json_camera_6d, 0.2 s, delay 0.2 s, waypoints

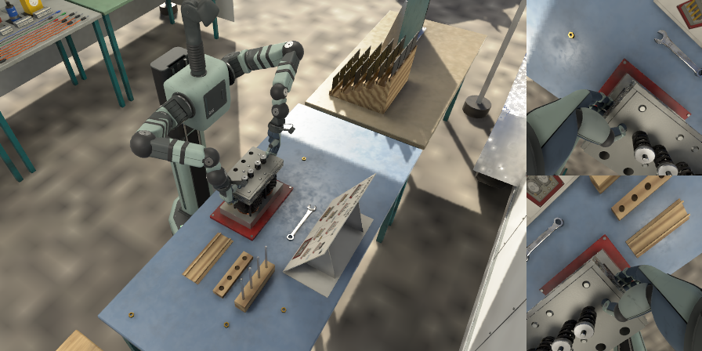R -95 56 1612, 46 -21 86, -29 88 37, 38, tips 13 28 102, 19 79 105, 4 79 105, -10 81 102. L 19 -77 1732, -48 87 -9, -26 -24 -93, 38, tips 12 -28 102, 18 -79 105, 3 -79 105, -11 -81 102. Base. Camera 1428, -1 -68 -74
{"right": {"position": [-0.095, 0.056, 1.612], "rotation": [0.837, 0.420, -0.350, -0.290, 0.884, 0.367], "gripper": 0.038, "thumb": [0.013, 0.028, 0.102], "index": [0.019, 0.079, 0.105], "middle": [0.004, 0.079, 0.105], "ring": [-0.010, 0.081, 0.102]}, "left": {"position": [0.019, -0.077, 1.732], "rotation": [0.837, 0.426, -0.344, -0.260, -0.244, -0.934], "gripper": 0.038, "thumb": [0.012, -0.028, 0.102], "index": [0.018, -0.079, 0.105], "middle": [0.003, -0.079, 0.105], "ring": [-0.011, -0.081, 0.102]}, "base": [0.000, 0.000, 0.000]}

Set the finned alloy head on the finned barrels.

{"right": {"position": [-0.092, 0.056, 1.622], "rotation": [0.839, 0.402, -0.365, -0.270, 0.892, 0.361], "gripper": 0.024, "thumb": [0.015, 0.043, 0.096], "index": [0.018, 0.055, 0.104], "middle": [0.004, 0.064, 0.104], "ring": [-0.011, 0.076, 0.103]}, "left": {"position": [0.014, -0.069, 1.733], "rotation": [0.834, 0.425, -0.351, -0.259, -0.261, -0.930], "gripper": 0.023, "thumb": [0.015, -0.041, 0.097], "index": [0.017, -0.056, 0.104], "middle": [0.003, -0.064, 0.104], "ring": [-0.010, -0.073, 0.102]}, "base": [0.000, 0.000, 0.000]}
